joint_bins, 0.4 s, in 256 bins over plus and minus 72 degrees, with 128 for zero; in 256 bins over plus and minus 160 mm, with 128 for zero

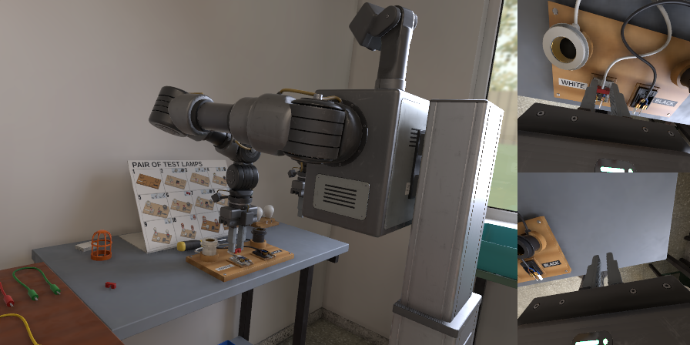R joints 111 35 -123 130 -63 0 1, 413 -247 116, 0 0 -100, -1 -100 0, 12. L joints 94 9 -111 115 -70 -5 13, 412 80 56, 0 0 -100, -2 -100 0, 23. Torso joints 743. Base. Camera -284 787 403, 66 -74 -12, -73 -67 9

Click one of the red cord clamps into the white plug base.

128 128 128 128 128 128 128 28 125 128 127 126 129 126 127 0 128 128 128 128
